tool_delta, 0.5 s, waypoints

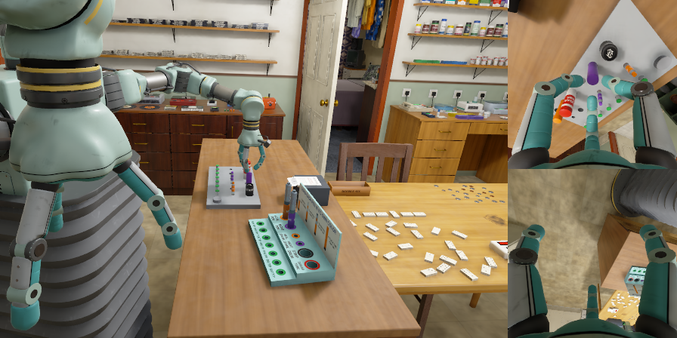R -154 211 289, 0 100 0, 17 0 99, 142, tips 0 -82 147, 71 41 147, -71 41 147. L 4 483 1217, 0 100 0, -30 0 -95, 33, tips 0 25 147, 21 -12 146, -21 -13 147. Base. Camera 592, 2 37 93, 100 -4 0

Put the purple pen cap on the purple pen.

R500500500 L502503504500500500501t500500500i500500500m500500500 B500500500
